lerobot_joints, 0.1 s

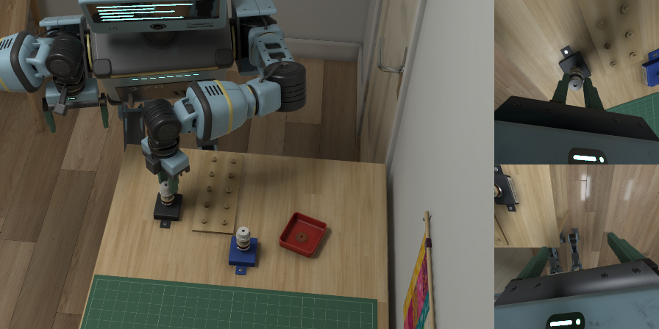R joints 160 49 -84 119 -54 106 -104, 379 -208 175, 0 0 -100, 0 -100 0, 110. L joints 147 8 -90 81 -70 96 19, 514 -17 94, 0 0 -100, 81 58 0, 27. Torso joints 258. Base. Camera 1732 -5 1560, -65 9 -76, 13 99 1
{"right_j1.pos": 160.2, "right_j2.pos": 49.0, "right_j3.pos": -83.5, "right_j4.pos": 118.6, "right_j5.pos": -53.7, "right_j6.pos": 106.0, "right_j7.pos": -103.8, "right_grip.pos": 100, "left_j1.pos": 146.7, "left_j2.pos": 7.9, "left_j3.pos": -90.3, "left_j4.pos": 80.6, "left_j5.pos": -70.3, "left_j6.pos": 95.8, "left_j7.pos": 19.4, "left_grip.pos": 25, "t1.pos": 257.7, "forward.pos": 0.0, "left.pos": 0.0, "turn_left.pos": 0.0}

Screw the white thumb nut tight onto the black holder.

{"right_j1.pos": 160.2, "right_j2.pos": 49.1, "right_j3.pos": -83.5, "right_j4.pos": 118.6, "right_j5.pos": -53.7, "right_j6.pos": 106.0, "right_j7.pos": -103.9, "right_grip.pos": 100, "left_j1.pos": 146.9, "left_j2.pos": 10.1, "left_j3.pos": -90.0, "left_j4.pos": 84.4, "left_j5.pos": -70.0, "left_j6.pos": 95.8, "left_j7.pos": 21.3, "left_grip.pos": 24, "t1.pos": 257.8, "forward.pos": 0.1, "left.pos": -0.1, "turn_left.pos": 0.0}
